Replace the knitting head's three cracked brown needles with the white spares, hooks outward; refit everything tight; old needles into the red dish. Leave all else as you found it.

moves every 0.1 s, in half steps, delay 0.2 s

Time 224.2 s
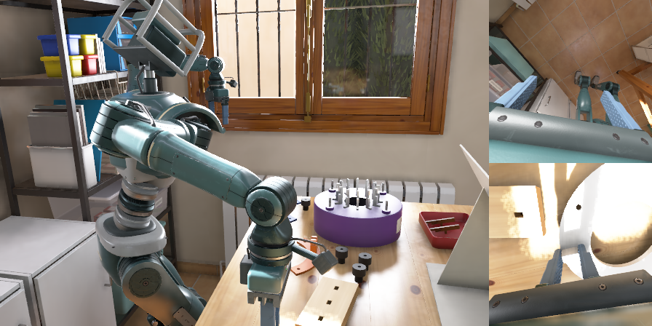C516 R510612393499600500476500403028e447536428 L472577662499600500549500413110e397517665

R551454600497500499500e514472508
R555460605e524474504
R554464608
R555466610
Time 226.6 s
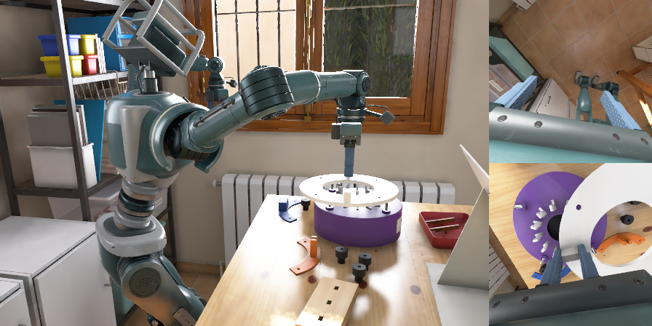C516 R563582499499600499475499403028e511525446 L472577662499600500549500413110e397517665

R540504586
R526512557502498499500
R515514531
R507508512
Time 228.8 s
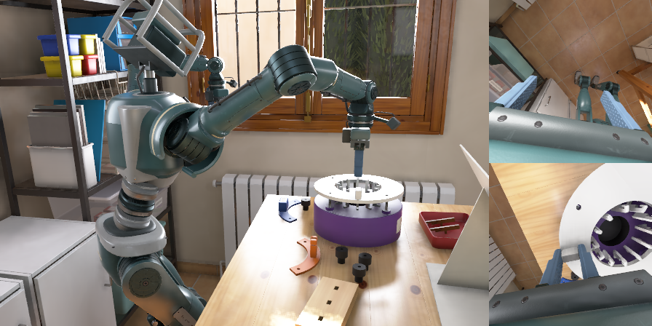C516 R575590523500600499475499403028e525517472 L472577662499600499549500413110e397517665

R500508500e504510495
R500508500e503510493
R499510498e502504499
R499510498e501502502
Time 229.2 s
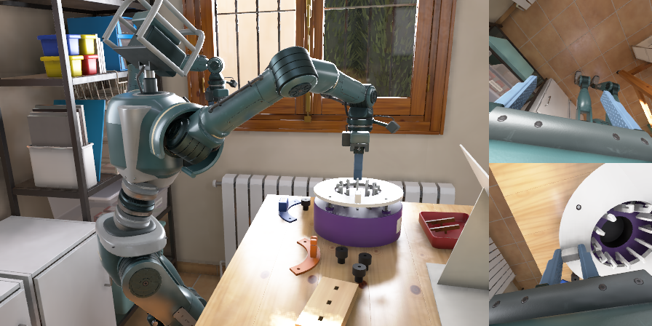C516 R575592523500600499475499403028e526518471 L472577662499600499549500413110e397517665

R500508500e501502502
R500508500e501500502
R500508500e503502501
R499510498e503502501
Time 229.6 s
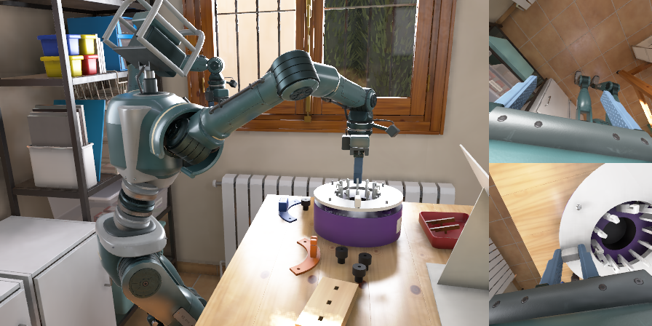C516 R575594523500600499475499403028e527519471 L472577662499600499549500413110e397517665

R500510500e501500502
R500514500e501502502
R500498500498500501500
R500498500500500500500
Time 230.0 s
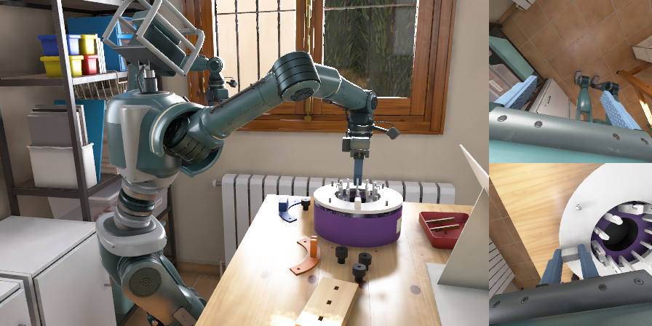C516 R575596523499600499475499403028e527520471 L472577662499600499549500413110e397517665

hold
hold
hold
hold
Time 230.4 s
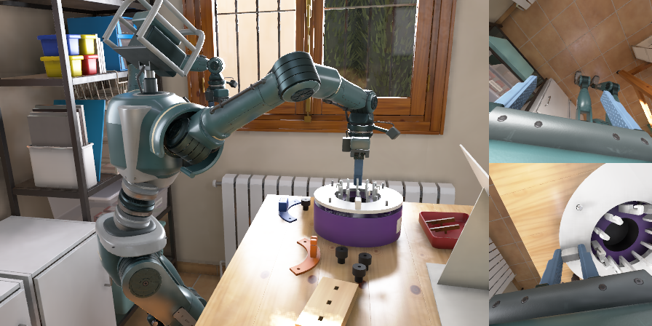C516 R575596523499600499475499403028e527520471 L472577662499600499549500413110e397517665

R499500498500500500512
hold
hold
hold
hold
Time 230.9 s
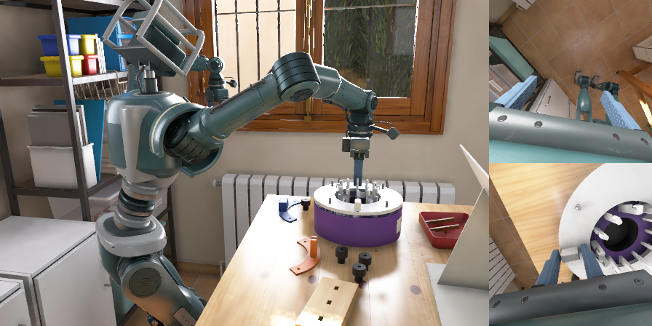C516 R575596523499600500475500403040e527520471 L472577662499600499549500413110e397517665

R500484500
R500464500
R495450492
R487446480499500498500
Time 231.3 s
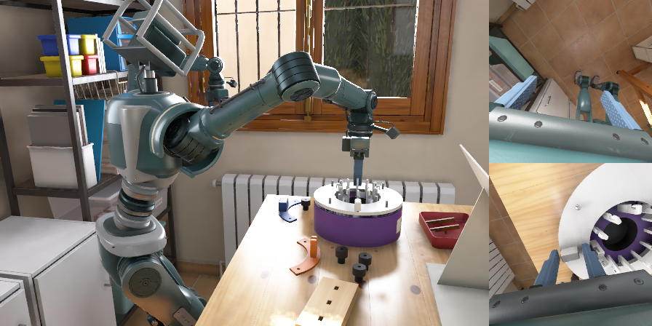C516 R575594523499600499475499403040e527519471 L472577662499600499549500413110e397517665

R470458453
R452478424
R443494406
R440504401e444564393
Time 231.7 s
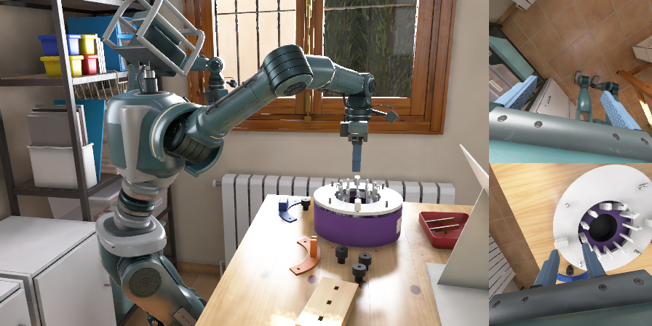C516 R572584518500600499475499403040e521516465 L472577663499600499549500413110e397517665

R451508427
R473508461
R485506476
R486506478
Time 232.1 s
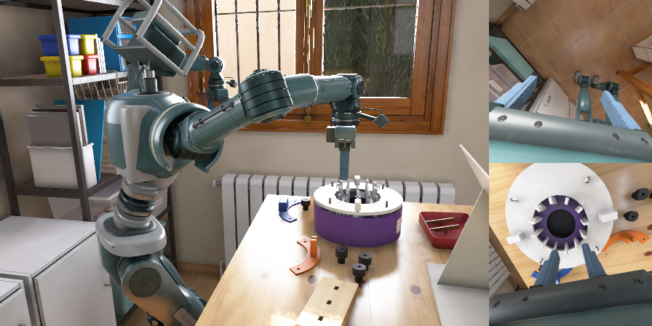C516 R560584499500600500475500403040e510528444 L472576662500600499549500413110e397517665

R486506478
R486504478
R486504478e493552478
R485504476
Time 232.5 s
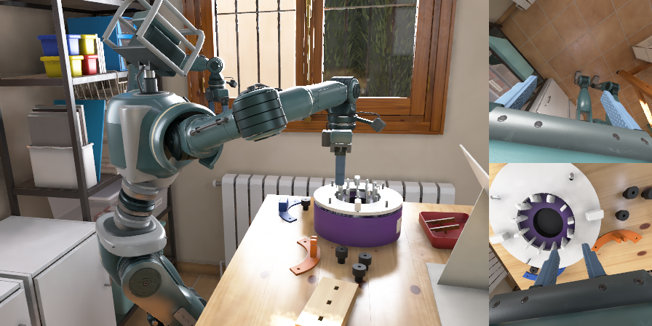C516 R557585495500600500476499403040e507534439 L472577663499600499549500413110e397517665

R487506475500502500500e494562483
R483508477498500501500e479510485
R476512470498498501500e448436485
R472514459e428410487
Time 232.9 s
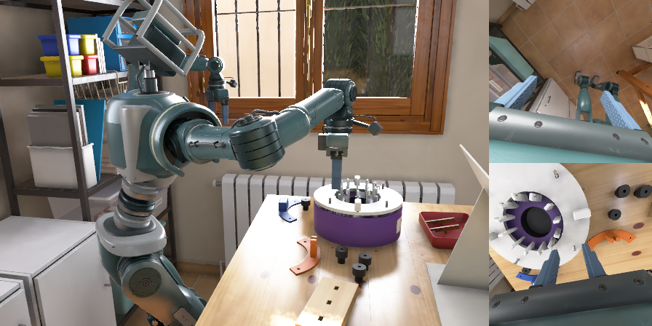C516 R553586490500600500475500403040e505547434 L472577662499600499549500413110e397517665

R468516454e427422494
R468518454e431442496
R462530439e424454496
R452546428
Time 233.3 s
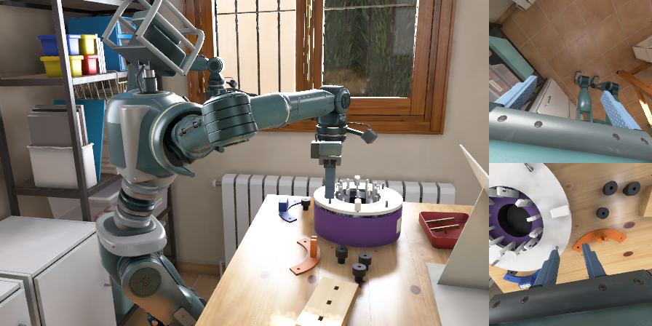C516 R549589483500600499476499403040e492532432 L471577662499600499549500413110e397517665

R458556437
R472558459
R487546480
R496530493
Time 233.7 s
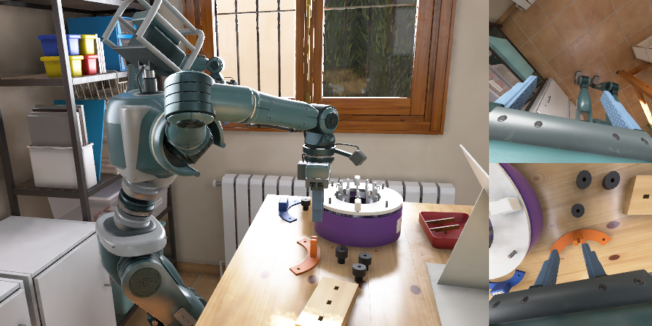C516 R539599468500600499476499403040e476525431 L471577662500600499549500413110e397517665

R497516499
hold
hold
hold
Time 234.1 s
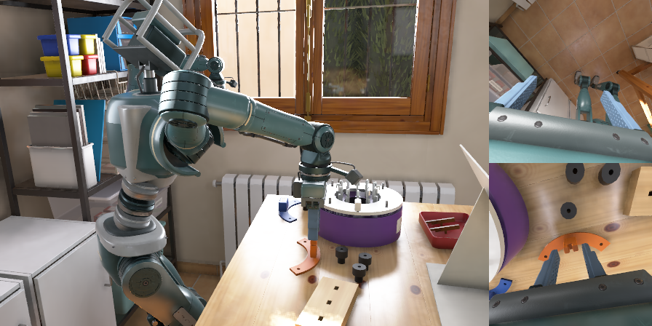C516 R537606466500600499476499403040e476525431 L472577662499600499549500413110e397517665

R503508498500498500500
R505518497
R502530496
R502534499
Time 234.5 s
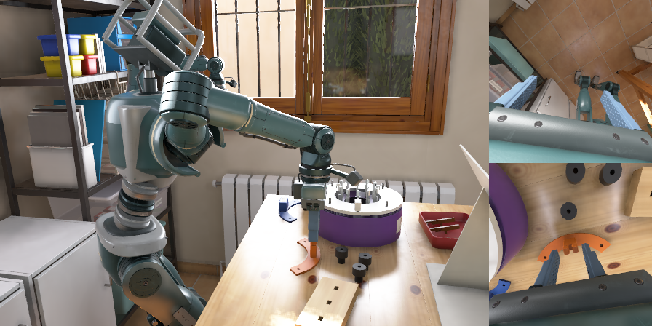C516 R537608465500600499477499403040e476525431 L472577662499600499549500413110e397517665

R500528500
R500518500500500500461
hold
R500502500
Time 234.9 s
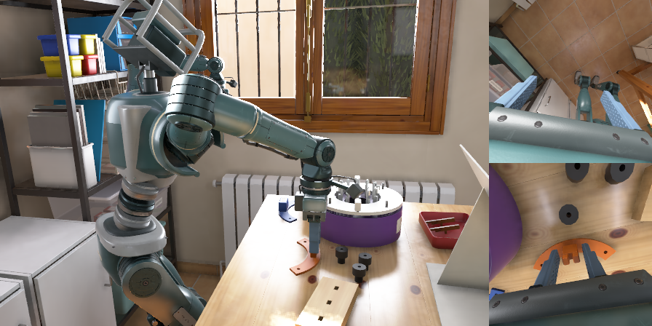C516 R538614465500600499477499403040e479527431 L472577662499600499549500413110e397517665

hold
R500498500
R500480500
R501454502
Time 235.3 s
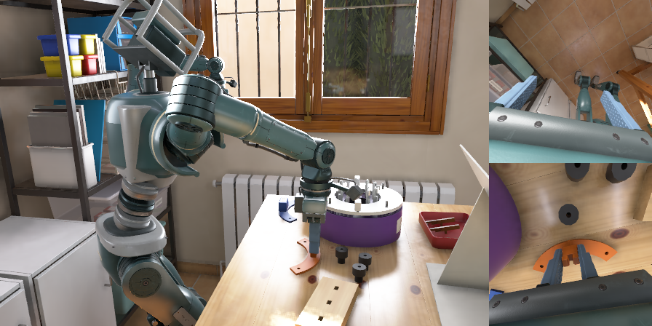C516 R537614465500600500477499403026e479527430 L472577662499600499549500413110e397517665

R508422505
R519398512
R537392521e519504500
R554400530
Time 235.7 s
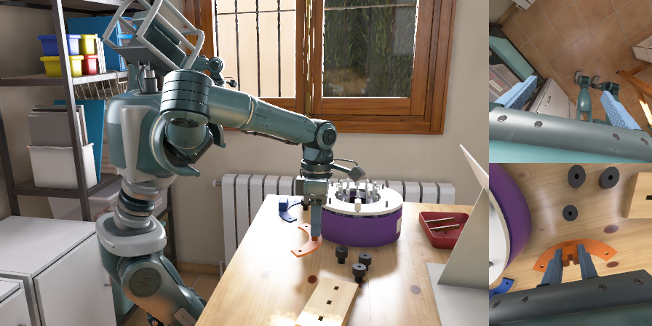C516 R538605465500600499477499403026e476525431 L472577662499600499549500413110e397517665

R568420537501502502500
R577440543
R576460545
R571480541
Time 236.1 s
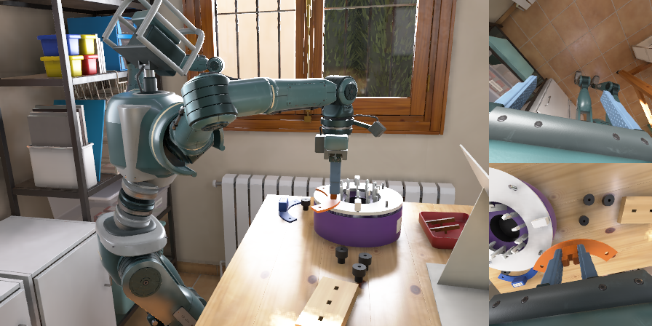C516 R551581472499600499477499403026e486527432 L472577662499600500549500413110e397517665

R567490538e558474544
R571494541e551450558
R581500546
R590512552
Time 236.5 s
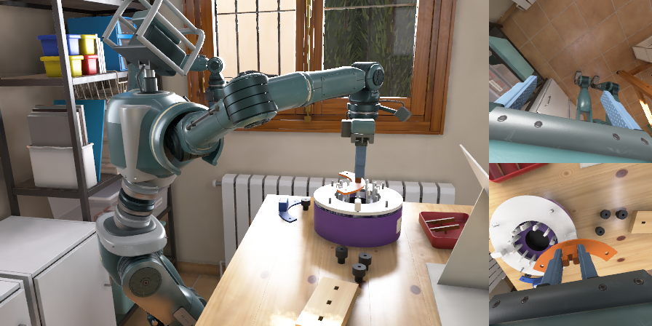C516 R566576481499600499476499403026e503527439 L472577662499600500549500413110e397517665

R588526553
R582536547
R562538534
R536534520
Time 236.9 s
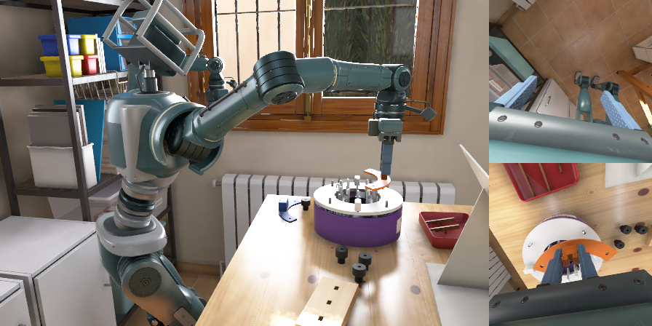C516 R585580491499600499476498403026e517519457 L472577662499600500549500413110e397517665

R516522506
R506510501
hold
hold
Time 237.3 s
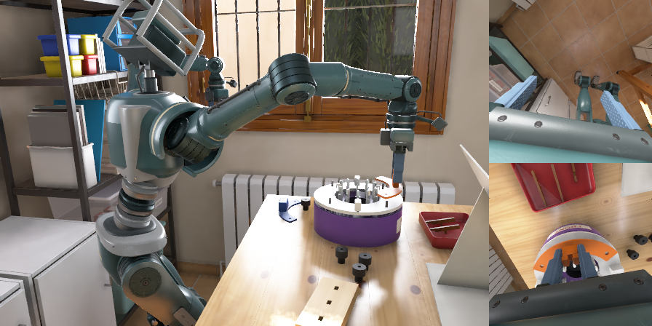C516 R592585495499600499475499403026e524521465 L472577662499600500549500413110e397517665

hold
R502502499
R502504499
R503508501
R502510499
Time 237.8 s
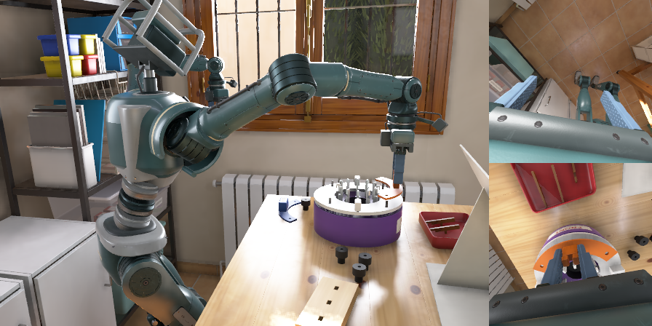C516 R592586495500600499475499403026e525521465 L472577662499600499549500413110e397517665

R500510500
R500510500
R500510500
R500510500
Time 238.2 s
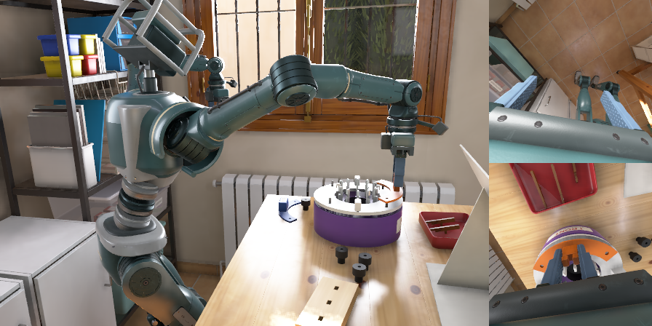C516 R592588495500600499475499403026e525521465 L472577662499600499549500413110e397517665

R500510500
R500510500
R500510500
R500510500
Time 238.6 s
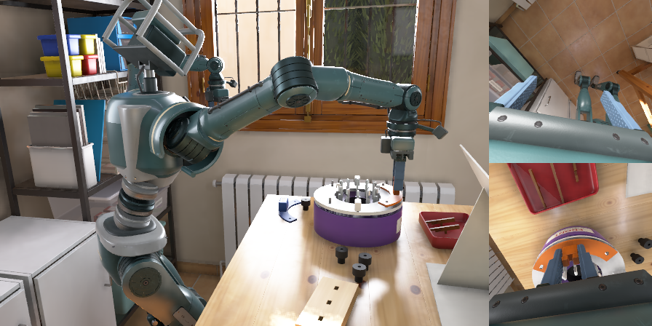C516 R592590495500600499475499403026e526522465 L472577662499600499549500413110e397517665

R500510500
R499514498
R499516498
R502500499498500501500
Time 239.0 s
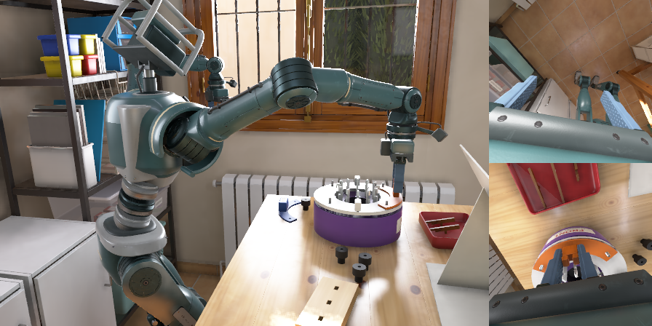C516 R592591495500600500475500403026e526523465 L471577662500600499549500413110e397517665

hold
hold
hold
hold
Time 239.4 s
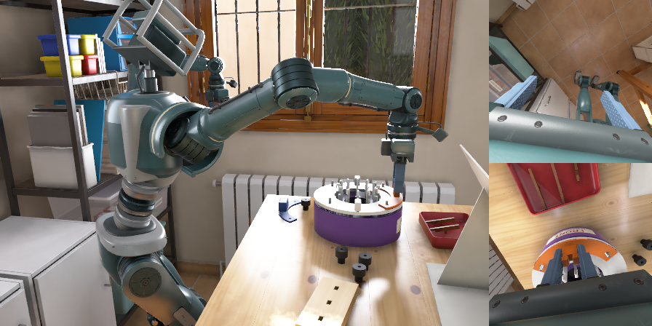C516 R593591495500600500475500403026e526523465 L472577662499600499549500413110e397517665

hold
R497502499498500501513
hold
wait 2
R500494500
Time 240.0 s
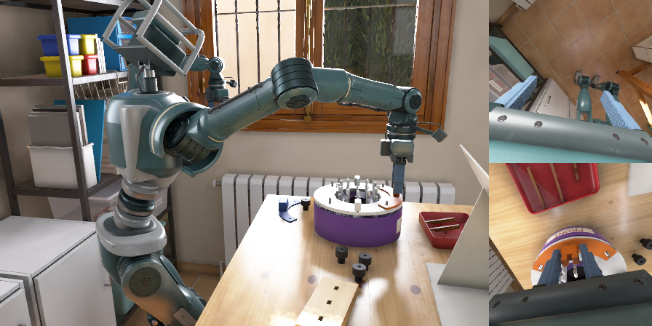C516 R592592495499600499475499403037e526523465 L472577662499600499549500413110e397517665

R500476500
R499458503
R490448506
R474452514
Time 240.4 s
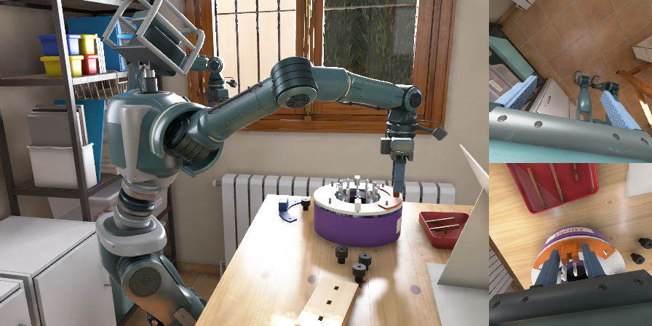C516 R592591495499600499475499403039e525522465 L472577662499600499549500413110e397517665

R448470530
R423492544500498500524
R409510551
R405520555
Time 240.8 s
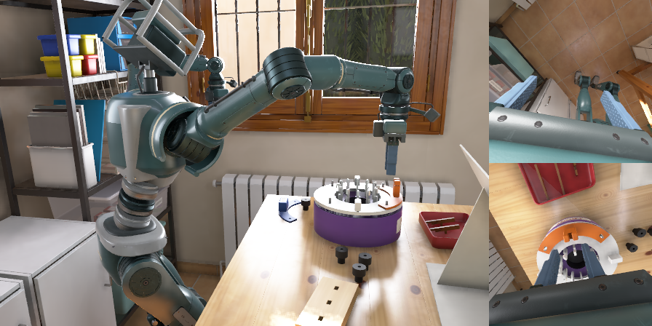C516 R586580499500600499475499403039e521517464 L472577662499600499549500413110e397517665

R403526556498500501500e480490487
R403530556
R405534555
R405538555
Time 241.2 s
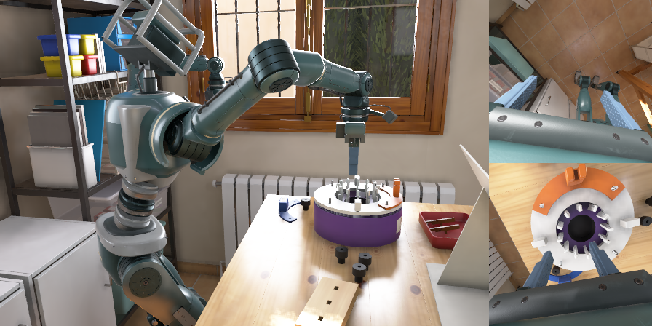C516 R565584511500600499476499403063e515513459 L472577662499600499549500413110e397517665

R406544557
R409548555500498500500e512488530
R413554550e526504531
R422558545e538516530
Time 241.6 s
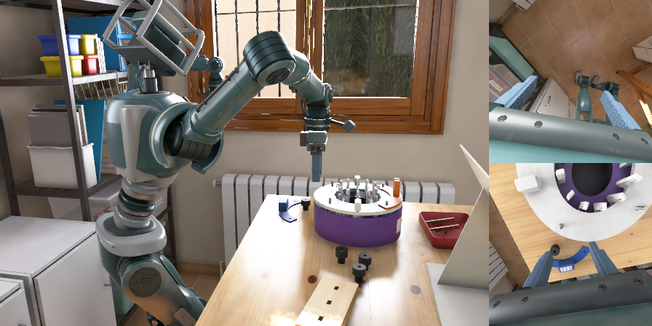C516 R545592523500600499476499403063e513509462 L472577662499600500549500413110e397517665

R443560536503500501500e544528529
R462554526e541534524
R480540513e528524515
R492526505
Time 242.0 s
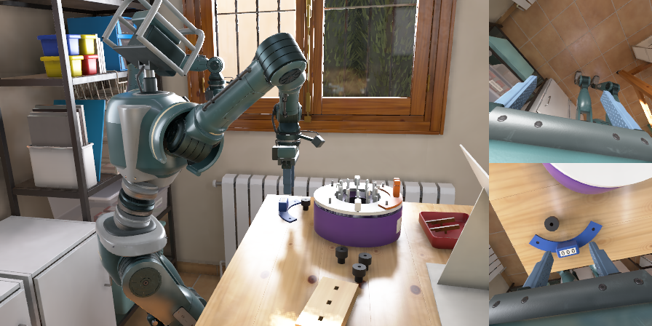C516 R528604533500600498477498403063e521512470 L472577662499600500549500413110e397517665

R498512501
R500504500
hold
hold
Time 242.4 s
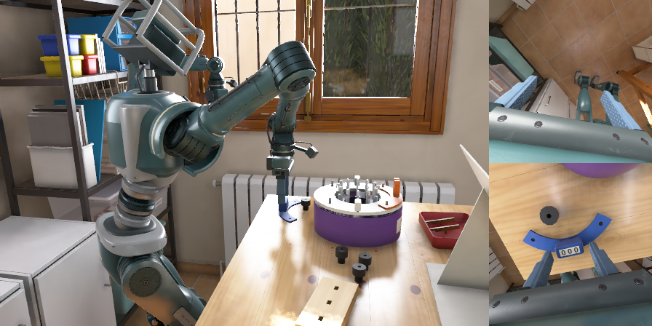C516 R525610535500600499477499403063e525515473 L472577662499600499549500413110e397516665

R501502502500498500497e504508495
R501506502e508516495
R501520502e516524499
R500532500e519522507
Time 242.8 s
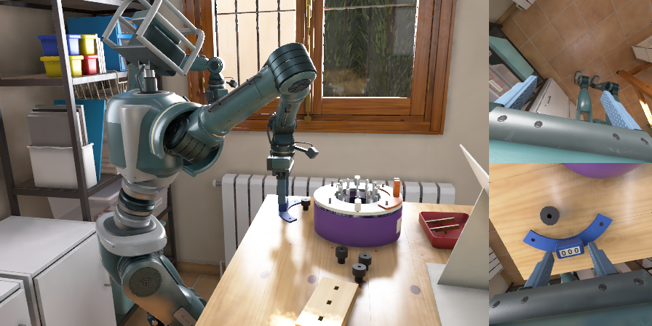C516 R525611535499600499478499402060e525516472 L472577662499600499549500413110e397517665

R500530500
R498518501
R500508500
hold
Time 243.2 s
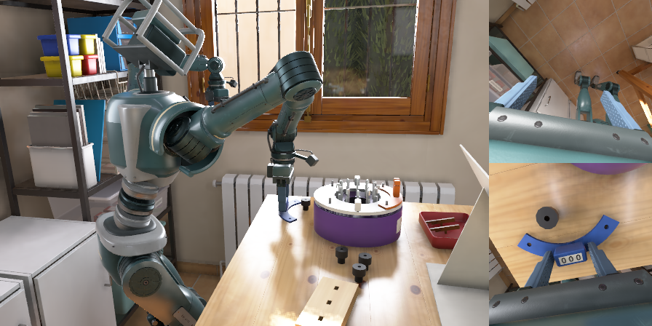C516 R526616535499600499478499403060e528520473 L472577662499600500549500413110e397516665

R500500500
R500500500500500500460
R500500500500500500460
R500500500500500500460
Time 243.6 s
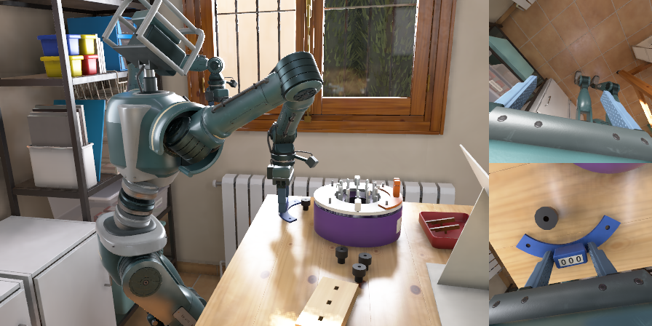C516 R525617535499600499478499403059e529520474 L472577662499600499549500413110e397516665

R500500500500500500490
R500498500500500500490
R500480500500500500490
R501458497
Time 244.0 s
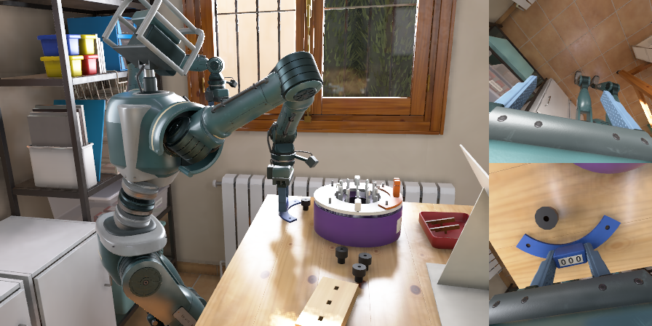C516 R525617535500600499478499402048e529520474 L472577662499600499549500413110e397516665

R510434486
R522414474500502500500
R533410458e456510423
R544420442498502501500e460528421
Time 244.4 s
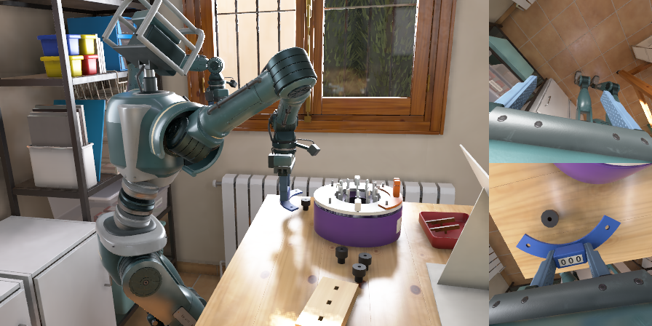C516 R527606533500600499478499403048e525518468 L472577663499600499549500413110e397517665

R555434430498502501500e464540428
R561448424498502501500
R559466425497502499500
R553484434497502499500
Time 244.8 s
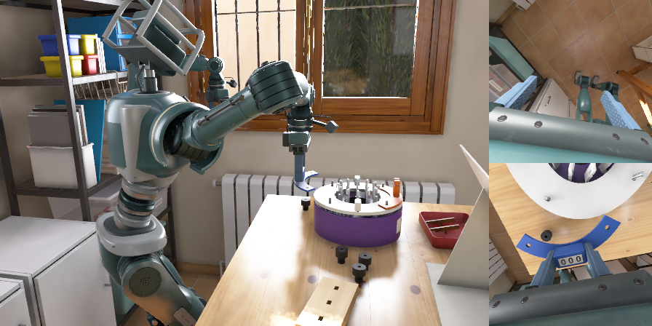C516 R537589520499600500477500403048e515523451 L472577662499600499549500413110e397517665

R538504452
R526516470
R514514484499502498500
hold
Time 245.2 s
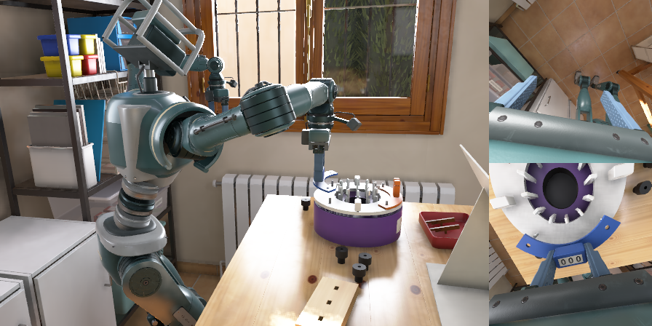C516 R547587507499600500476499403048e511532442 L472577662499600499549500413110e397517665

R500502500
hold
hold
hold
R500502500
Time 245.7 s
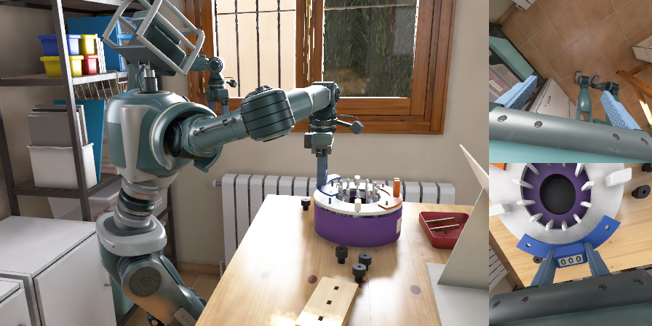C516 R548589506500600499475499403048e511534442 L472577662499600499549500413110e397517665

R496506500
R496508500500498500500
R498510501
R498510501
R500510500
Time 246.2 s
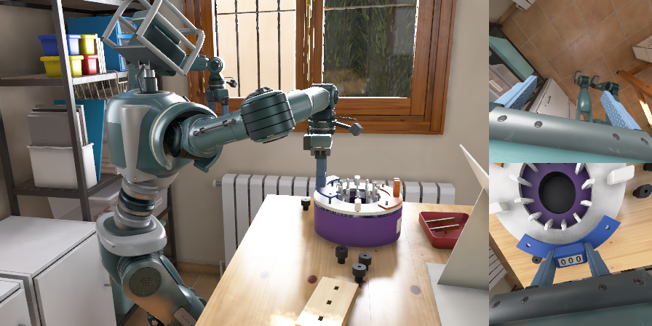C516 R547590506500600499476499403048e511535441 L472577662499600499549500413110e397517665

R500510500
R500510500
R500510500
R500510500
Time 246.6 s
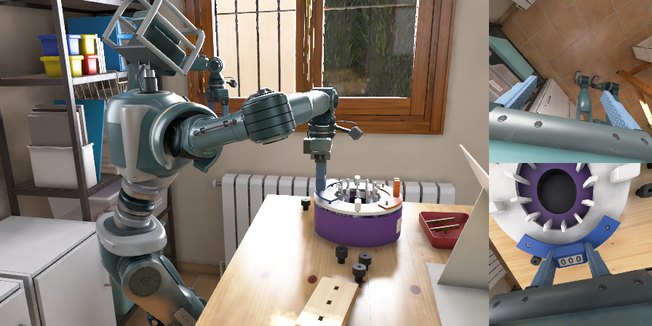C516 R547592506500600499476499403048e511535441 L472577662499600499549500413110e397517665

R500510500
R500510500
R500510500
R500512500
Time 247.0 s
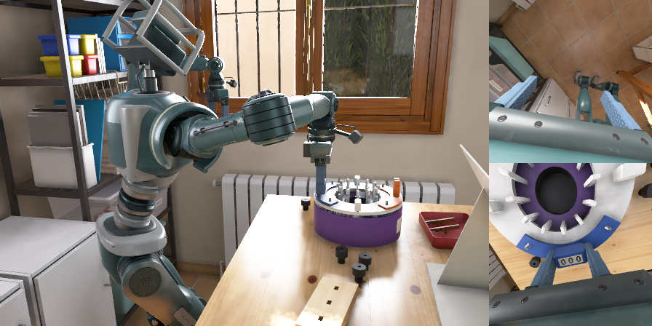C516 R547595506500600499476499403048e512536441 L472577662499600499549500413110e397517665

R499514498
R500500500
hold
hold
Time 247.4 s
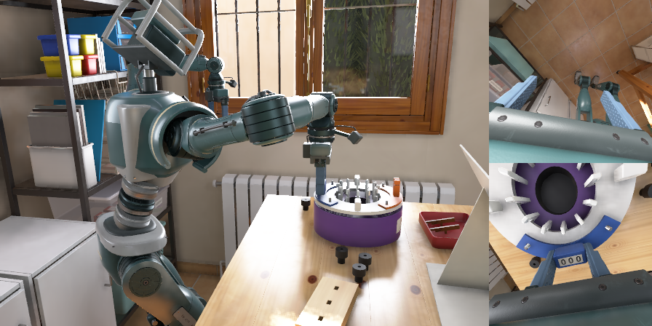C516 R547595507501600500476500403048e512537441 L471577662500600499549500413110e397517665

hold
hold
hold
R499500498498500501512
hold
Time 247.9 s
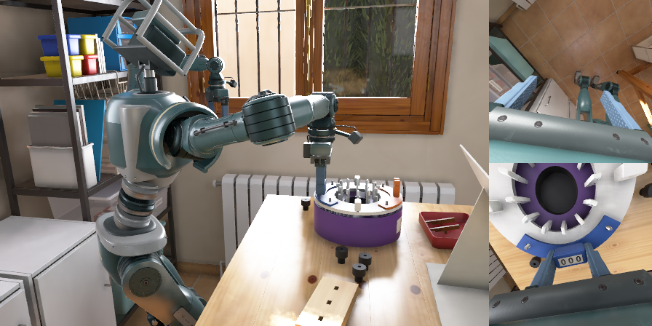C516 R547595507500600500476500403048e512536441 L472577662499600499549500413110e397517665

hold
hold
R500492500
R500472500
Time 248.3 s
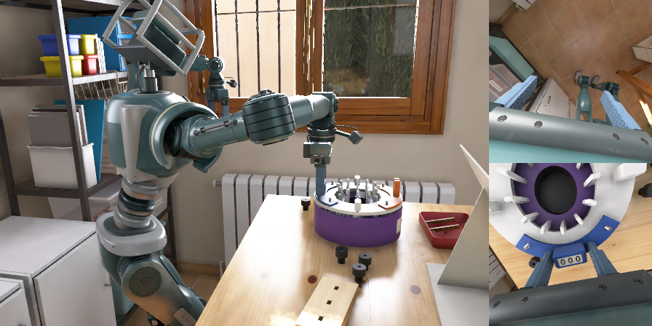C516 R547595506500600499476499403060e512536441 L472577662499600499549500413110e397517665

R499456503500492500500
R499450510500474500500
R497458521501450502500
R494476535501424502500
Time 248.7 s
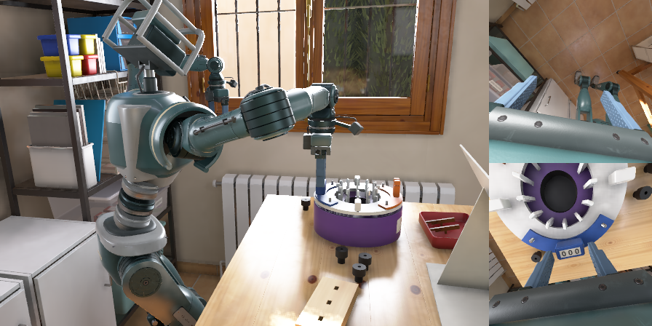C516 R547588507500600499481499402060e511534442 L472577662499600500549500413110e397517665

R490496544501406502483
R491508549499400503500e523478533
R492514550499398503500e528484537
R492520550501398502500e527488535
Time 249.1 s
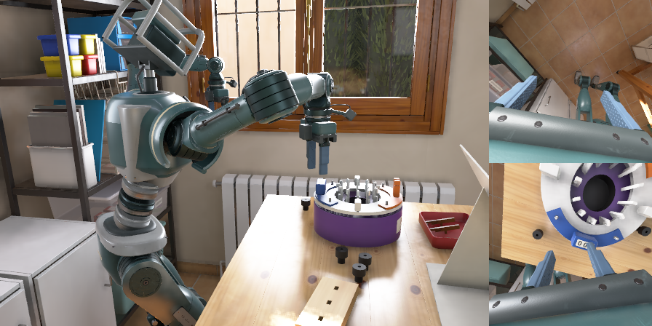C516 R545584515500600499540499408051e513527447 L472577662499600500549500413110e397517665

R491526549502398503500e526492533
R489534547502398503500e527498535
R491540546501400502500e529502534
R492548540501400502500
